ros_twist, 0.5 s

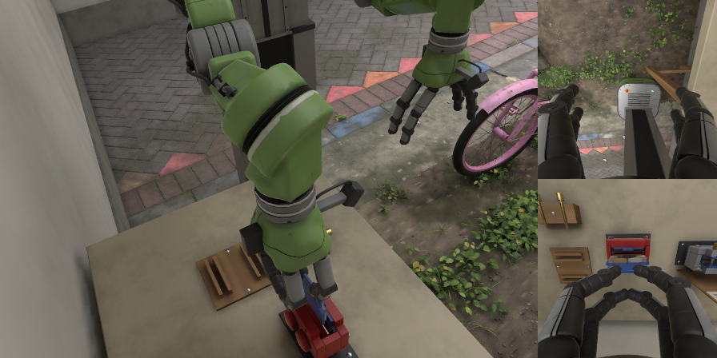R 670 -262 158, -1 0 -100, 100 8 -1, 14, tips 18 -14 146, 18 16 145, -18 6 142, -18 -5 142. L 441 130 127, 0 0 -100, 0 -100 0, 126, tips 18 74 147, 18 -74 147, -18 -74 147, -18 74 147. Base. Camera 953 -360 613, -71 21 -67, 38 92 -11

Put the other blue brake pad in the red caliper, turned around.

right_twist: {linear: {x: 0.002, y: 0.000, z: -0.008}, angular: {x: 0.00, y: 0.00, z: -0.01}}
right_gripper: {position: 0.000}
right_thumb: {thumb_x: 0.000, thumb_y: 0.000, thumb_z: 0.000}
right_index: {index_x: 0.000, index_y: 0.000, index_z: 0.000}
right_middle: {middle_x: 0.000, middle_y: 0.000, middle_z: 0.000}
right_ring: {ring_x: 0.000, ring_y: 0.000, ring_z: 0.000}
left_twist: {linear: {x: 0.000, y: 0.000, z: 0.000}, angular: {x: 0.00, y: 0.00, z: 0.00}}
left_gripper: {position: 0.126}
left_thumb: {thumb_x: 0.000, thumb_y: 0.000, thumb_z: 0.000}
left_index: {index_x: 0.000, index_y: 0.000, index_z: 0.000}
left_middle: {middle_x: 0.000, middle_y: 0.000, middle_z: 0.000}
left_ring: {ring_x: 0.000, ring_y: 0.000, ring_z: 0.000}
cmd_vel: {linear: {x: 0.000, y: 0.000}, angular: {z: 0.000}}
